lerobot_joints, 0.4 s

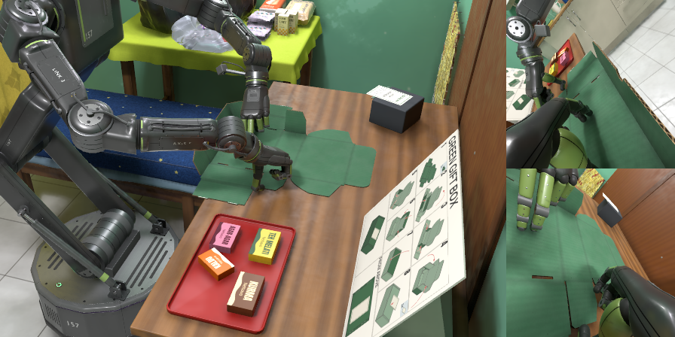R joints 58 32 -64 63 81 -45 -37, 630 -168 805, 15 1 -99, 61 79 10, 34, tips 16 13 109, 15 80 110, 6 44 74, -10 40 66, -21 39 60. L joints 63 26 -77 79 85 -51 -44, 525 18 816, 15 -1 -99, -9 100 -2, 91, tips 15 7 124, 24 -100 125, 6 -97 125, -10 -41 59, -21 -40 54. Torso joints 406. Base. Camera 872 -1246 1615, -22 79 -57, 96 28 2
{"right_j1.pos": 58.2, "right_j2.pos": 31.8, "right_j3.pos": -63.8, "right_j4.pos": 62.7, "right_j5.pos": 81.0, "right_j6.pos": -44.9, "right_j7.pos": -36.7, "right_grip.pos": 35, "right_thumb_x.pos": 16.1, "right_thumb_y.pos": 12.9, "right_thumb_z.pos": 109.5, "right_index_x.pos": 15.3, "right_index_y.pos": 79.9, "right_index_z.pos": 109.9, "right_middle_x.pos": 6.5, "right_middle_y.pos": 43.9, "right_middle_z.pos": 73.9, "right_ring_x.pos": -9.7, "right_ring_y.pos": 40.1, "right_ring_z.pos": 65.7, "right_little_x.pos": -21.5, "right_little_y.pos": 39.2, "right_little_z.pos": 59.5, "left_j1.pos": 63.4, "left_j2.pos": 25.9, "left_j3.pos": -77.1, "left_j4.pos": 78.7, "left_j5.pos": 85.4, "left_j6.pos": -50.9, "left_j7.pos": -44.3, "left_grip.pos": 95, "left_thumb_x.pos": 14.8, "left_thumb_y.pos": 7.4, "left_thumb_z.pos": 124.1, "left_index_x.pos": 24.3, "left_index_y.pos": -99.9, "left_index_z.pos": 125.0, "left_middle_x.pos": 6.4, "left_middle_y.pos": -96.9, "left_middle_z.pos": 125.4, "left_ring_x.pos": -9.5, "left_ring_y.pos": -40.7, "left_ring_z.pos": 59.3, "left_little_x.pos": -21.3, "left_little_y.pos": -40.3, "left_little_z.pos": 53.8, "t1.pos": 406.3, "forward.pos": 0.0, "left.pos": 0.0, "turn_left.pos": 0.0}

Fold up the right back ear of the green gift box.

{"right_j1.pos": 57.6, "right_j2.pos": 33.7, "right_j3.pos": -61.7, "right_j4.pos": 67.5, "right_j5.pos": 81.5, "right_j6.pos": -42.9, "right_j7.pos": -34.9, "right_grip.pos": 31, "right_thumb_x.pos": 21.0, "right_thumb_y.pos": 15.9, "right_thumb_z.pos": 107.5, "right_index_x.pos": 15.8, "right_index_y.pos": 79.2, "right_index_z.pos": 110.5, "right_middle_x.pos": 6.5, "right_middle_y.pos": 43.9, "right_middle_z.pos": 74.3, "right_ring_x.pos": -9.7, "right_ring_y.pos": 40.1, "right_ring_z.pos": 66.0, "right_little_x.pos": -21.3, "right_little_y.pos": 39.3, "right_little_z.pos": 59.3, "left_j1.pos": 61.7, "left_j2.pos": 25.6, "left_j3.pos": -77.7, "left_j4.pos": 76.7, "left_j5.pos": 85.2, "left_j6.pos": -49.9, "left_j7.pos": -46.2, "left_grip.pos": 92, "left_thumb_x.pos": 14.8, "left_thumb_y.pos": 4.4, "left_thumb_z.pos": 125.1, "left_index_x.pos": 23.3, "left_index_y.pos": -98.4, "left_index_z.pos": 126.1, "left_middle_x.pos": 6.4, "left_middle_y.pos": -98.3, "left_middle_z.pos": 125.4, "left_ring_x.pos": -9.9, "left_ring_y.pos": -40.6, "left_ring_z.pos": 63.0, "left_little_x.pos": -21.0, "left_little_y.pos": -39.8, "left_little_z.pos": 56.2, "t1.pos": 405.7, "forward.pos": 0.0, "left.pos": -0.1, "turn_left.pos": 0.0}
